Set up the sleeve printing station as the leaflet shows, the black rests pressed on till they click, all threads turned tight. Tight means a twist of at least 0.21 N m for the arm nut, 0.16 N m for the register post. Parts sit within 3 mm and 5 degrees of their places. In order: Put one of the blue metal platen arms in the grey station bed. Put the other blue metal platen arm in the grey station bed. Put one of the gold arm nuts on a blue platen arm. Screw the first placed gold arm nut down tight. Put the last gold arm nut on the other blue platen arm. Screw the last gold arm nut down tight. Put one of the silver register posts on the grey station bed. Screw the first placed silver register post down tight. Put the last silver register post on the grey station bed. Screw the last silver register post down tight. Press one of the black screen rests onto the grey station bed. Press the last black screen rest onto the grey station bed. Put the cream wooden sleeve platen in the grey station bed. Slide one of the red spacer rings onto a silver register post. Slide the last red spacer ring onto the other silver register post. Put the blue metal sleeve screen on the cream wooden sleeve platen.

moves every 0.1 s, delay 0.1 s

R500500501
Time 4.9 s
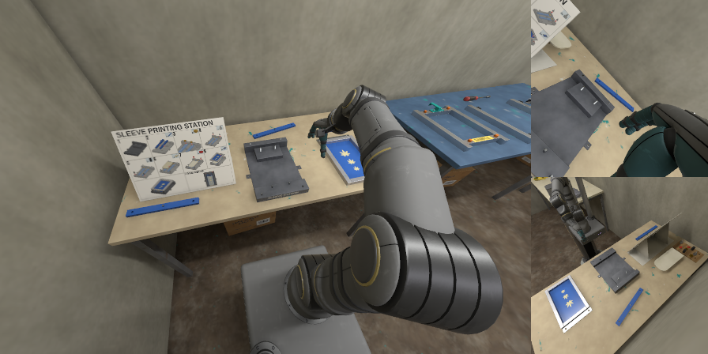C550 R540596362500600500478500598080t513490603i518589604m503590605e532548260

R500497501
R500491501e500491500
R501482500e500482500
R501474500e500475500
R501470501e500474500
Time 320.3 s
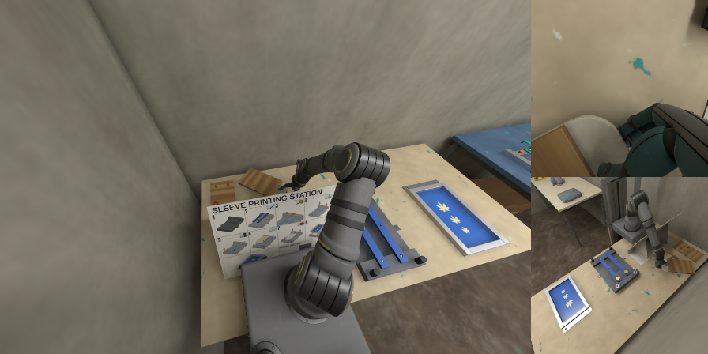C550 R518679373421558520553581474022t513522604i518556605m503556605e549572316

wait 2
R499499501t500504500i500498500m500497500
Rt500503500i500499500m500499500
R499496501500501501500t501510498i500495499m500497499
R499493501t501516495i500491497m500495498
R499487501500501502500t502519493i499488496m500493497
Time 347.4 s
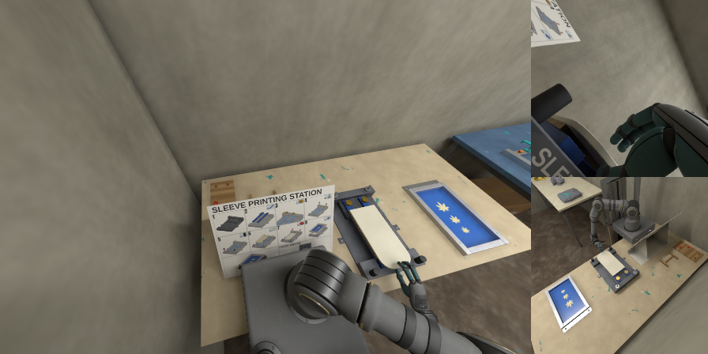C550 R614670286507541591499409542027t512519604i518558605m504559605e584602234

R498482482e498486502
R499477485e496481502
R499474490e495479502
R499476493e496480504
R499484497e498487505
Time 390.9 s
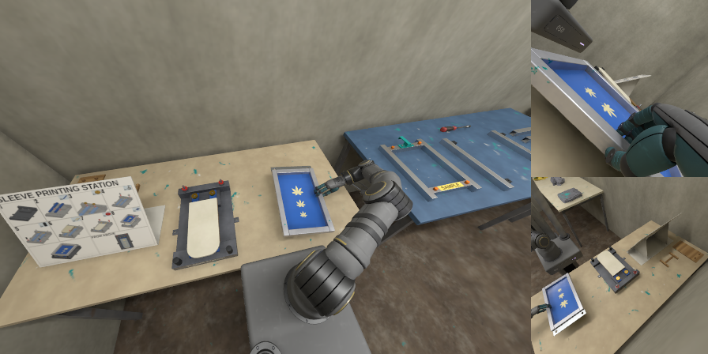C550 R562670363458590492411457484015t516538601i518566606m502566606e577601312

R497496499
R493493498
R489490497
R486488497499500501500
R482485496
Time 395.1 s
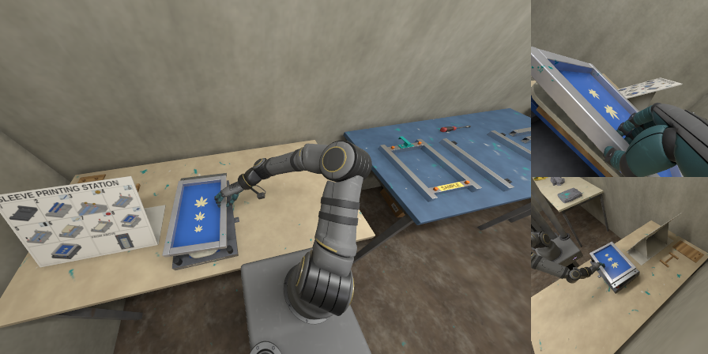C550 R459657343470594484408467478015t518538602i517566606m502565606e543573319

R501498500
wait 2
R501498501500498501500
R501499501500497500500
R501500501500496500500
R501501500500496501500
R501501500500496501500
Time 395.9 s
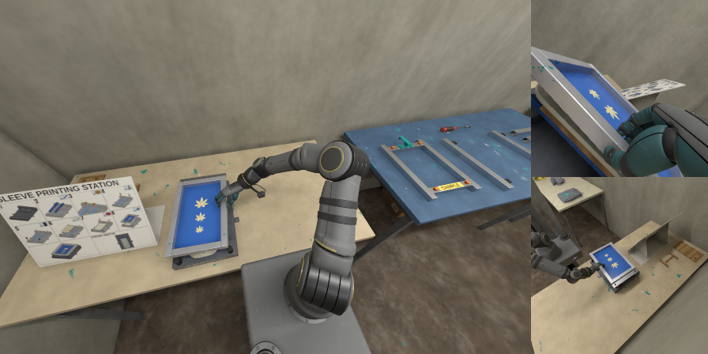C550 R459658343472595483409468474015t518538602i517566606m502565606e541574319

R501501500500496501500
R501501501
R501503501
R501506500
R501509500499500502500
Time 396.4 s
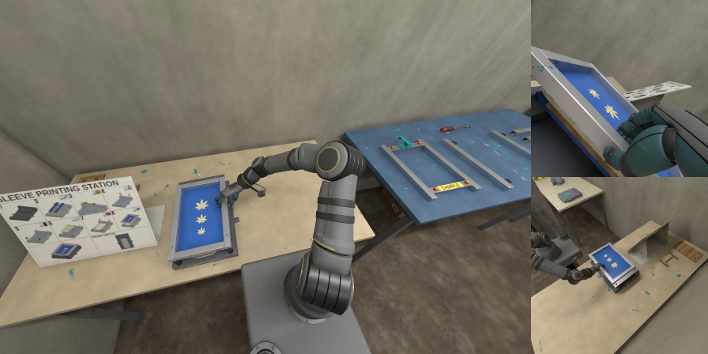C550 R459659343473595483410469470015t518538602i517566606m502565606e540575320

R501510500499500503500
R501509501
R501506500
hold
hold
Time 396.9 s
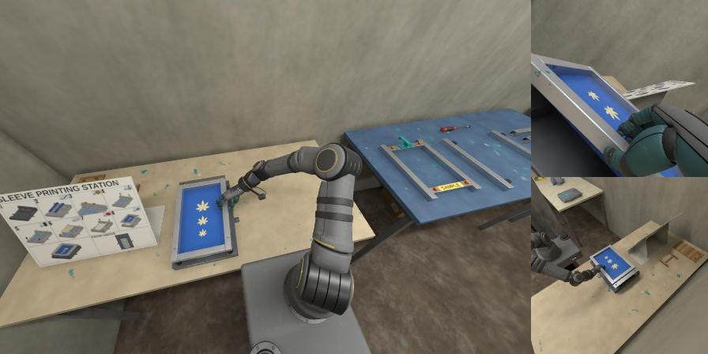C550 R459664343472594482410468470015t518538602i517566606m502564605e541579323

hold
R500495500498500501500
R500491500497499500500
R500489500
R500488501497500499500
R500488501497500499500
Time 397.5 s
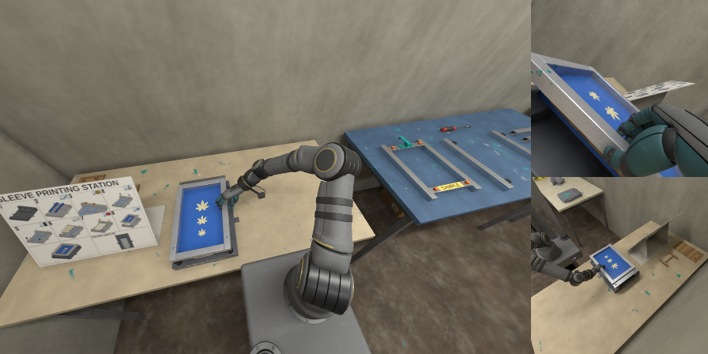C550 R459661343473594480410468470014t518538602i517566606m502564605e540577322

R499489500
R500492500498499500500
hold
hold
hold
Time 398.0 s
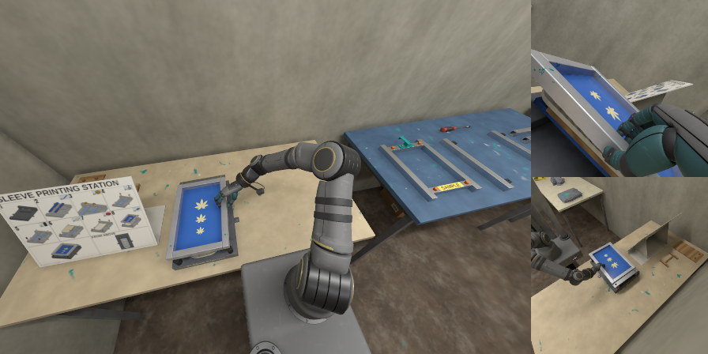C550 R459658343476594477409470471014t518538602i517566606m502564605e538575321

R500499501501499503500
R500499502502498504500
R500500502
R500502501
R500506500
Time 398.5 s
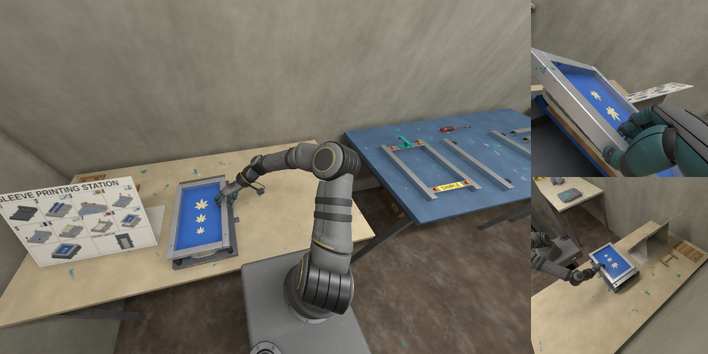C550 R459659343475594478410469469014t519538602i517566606m502564605e539576322

R501509500499500503500
R501510500
R502510501
R501506500
R501502500
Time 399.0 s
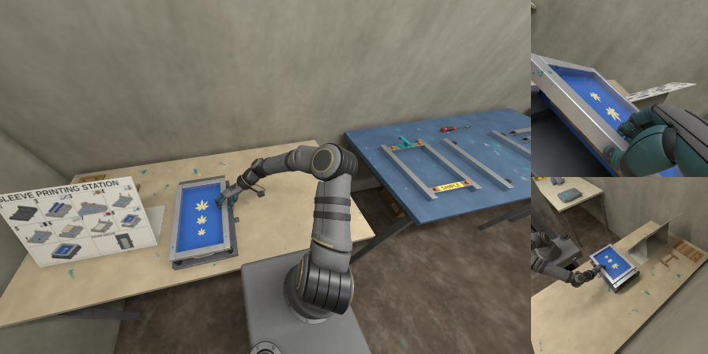C550 R458663343473594478411467468014t519538602i517566606m502564605e539580324

hold
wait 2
R500498499
R500498499499499501500
R500497499
hold
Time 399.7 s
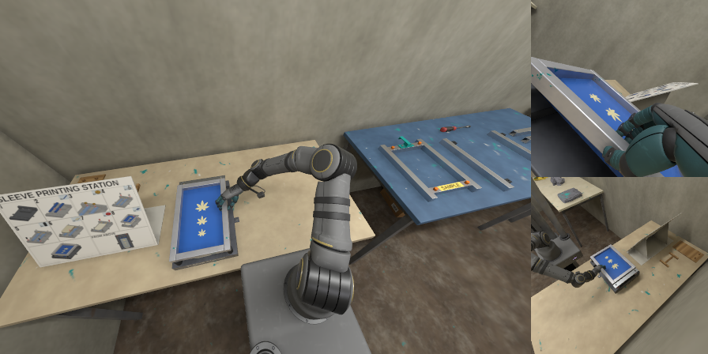C550 R458664343473594478411467468014t519537602i517566606m502563605e539580324

hold
R501498500499500502500
hold
hold
R500496500499500502500
R500494500498500502500
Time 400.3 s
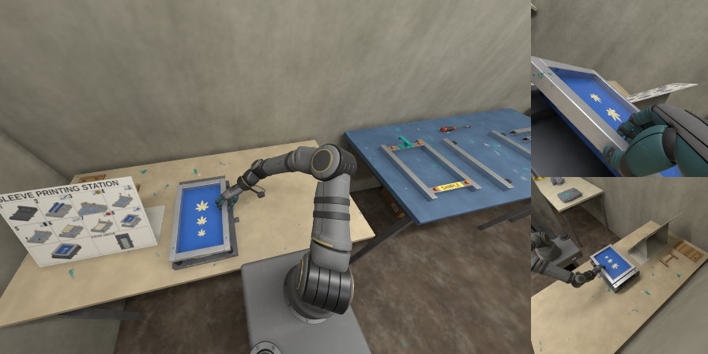C550 R458663343473593477412466468014t519537602i517566606m502563605e539580324

R501492500497500502500
R501492501497500503500
R501493501498499503500
R501495501498498503500
R501497501498498502500
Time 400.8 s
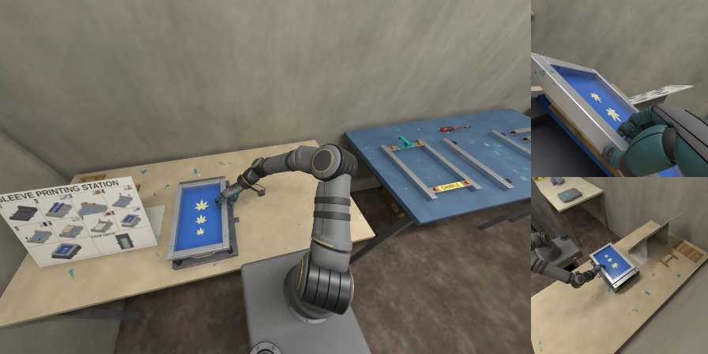C550 R458661343471592474412464468014t519537602i517566606m502563605e539580324

R501498501497498502500
R501498501
hold
hold
R501496500501500502500
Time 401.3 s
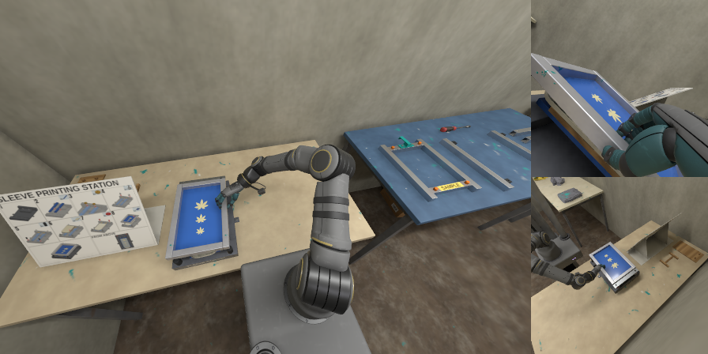C550 R458661343471591471413463467014t519537602i517566606m502563605e539581325

R501494500
R501492500501500502500
R501493500501500502500
hold
hold
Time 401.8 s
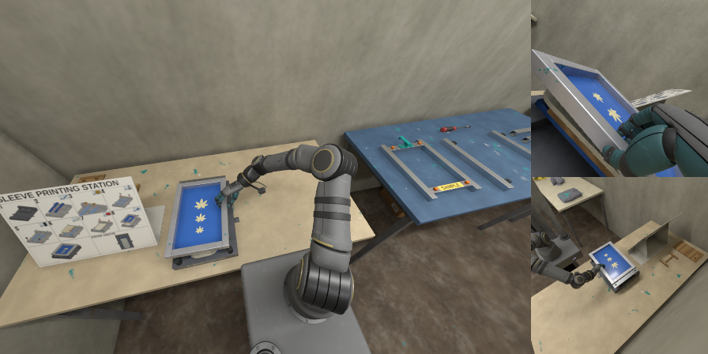C550 R459659343471592473413463467014t520537602i517566606m502563605e539580324

hold
R500499499500499502500
R500499499501498502500
R500500499502497502500
R501500499
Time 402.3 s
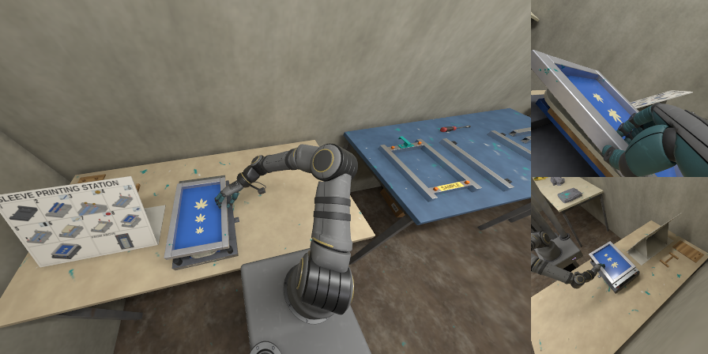C550 R458659343471592474414463464014t520537602i517566606m502563605e539580324

hold
R501499500
hold
hold
R501499501500499502500
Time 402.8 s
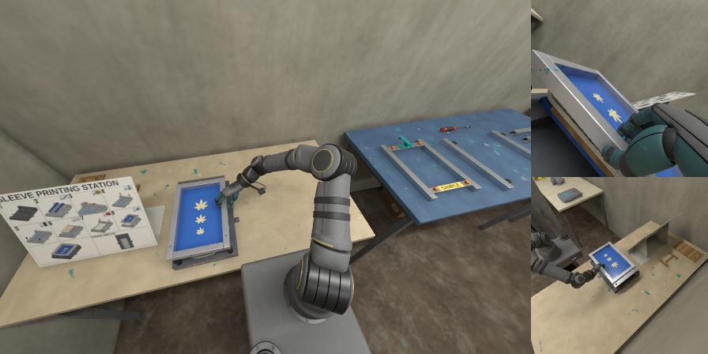C550 R458660343471592475415463463014t520537602i517566606m502563605e539580324

R501500502
R500502502
R500503502
R500503501
R501504500
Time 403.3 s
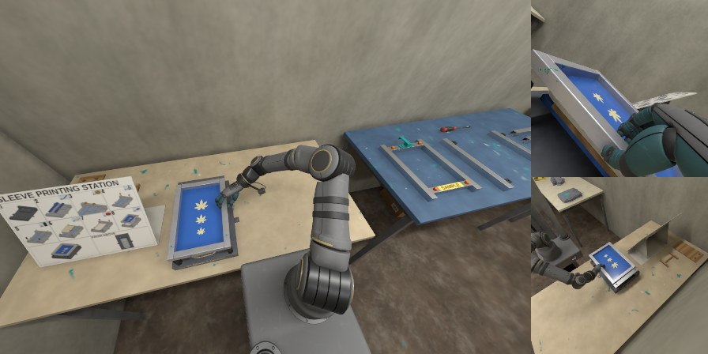C550 R458661344471592475415463462014t520537602i517566606m502563605e539581325

R501505500
R501505500
hold
hold
hold
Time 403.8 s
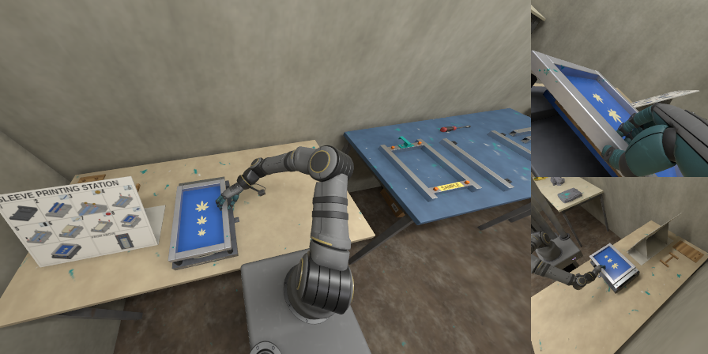C550 R458663344471592475415463462014t520537602i517566606m502563605e539583326

R501499500499500501500
R501501500499500500500
R501503499
R501505499
R501506500
R501505500
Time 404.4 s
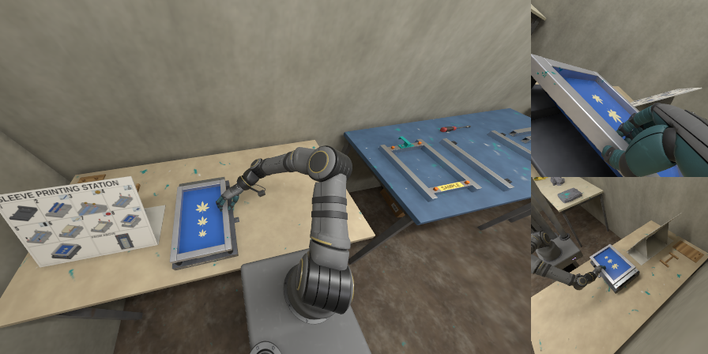C550 R458665343472593474414464463014t519537602i517566606m502563605e538584326

R501504500
R501503500
hold
hold
hold
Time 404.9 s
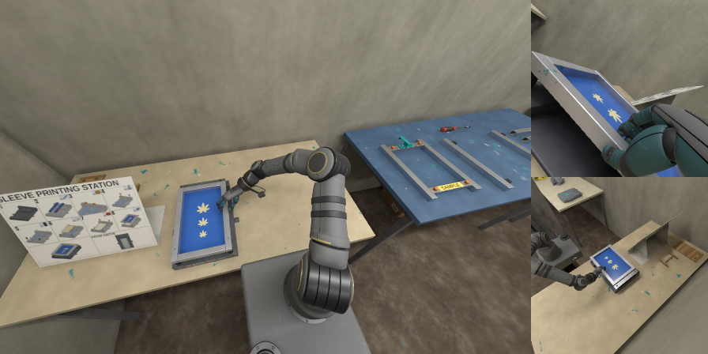C550 R458667344472593474415464463014t520538602i517566606m502563605e538585327

Rt492487503i500513500m499513500
Rt488470502i499519499m499526499
Rt488468501i499524496m499529499
R500501500500500499500t495475500i499518497m500523497
Rt501489499i501504499m502503499
Rt504499501i502496502m502494501
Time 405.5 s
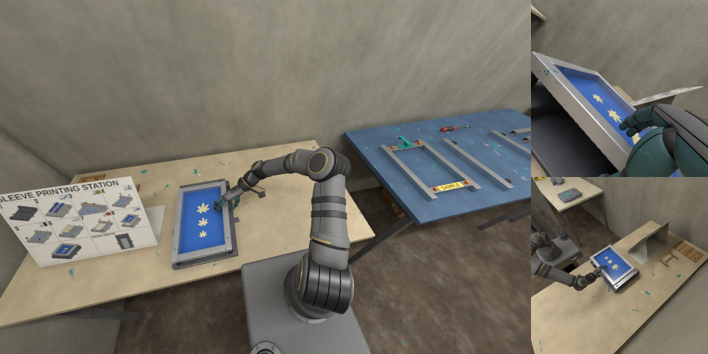C550 R458667344472592474415464463067t509509604i516588604m501591604e538585327

R501499500t503505501i501493502m502491502
Rt502506501i501496501
Rt501505500
hold
hold
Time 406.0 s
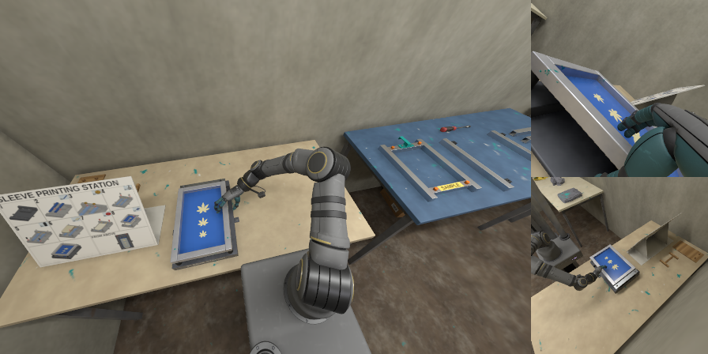C550 R458667343473593474414464463059t512512604i518583605m503584605e538585327

R500489500t500501500
R501477500
R507464499
R516458499
R528461497e513470477
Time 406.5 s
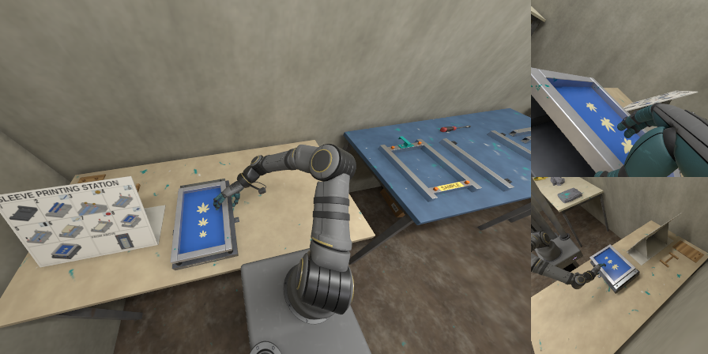C550 R460659343473593474414465463058t513513604i518583605m503584605e539581324

R538468496
R542475496
R540478497
R534481497
R528485497
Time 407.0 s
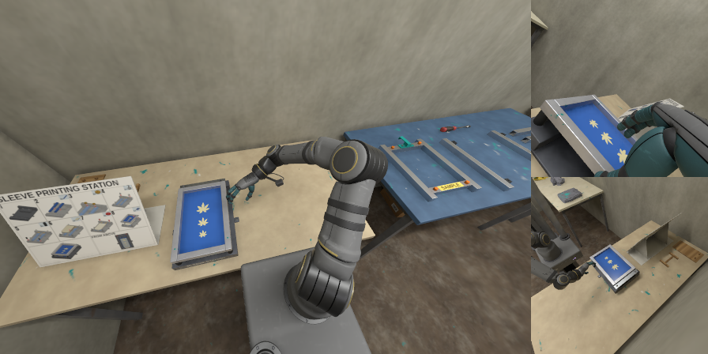C550 R477644342472593475414464463058t513513604i518583605m503584605e547567312

R518491498
hold
hold
hold
hold
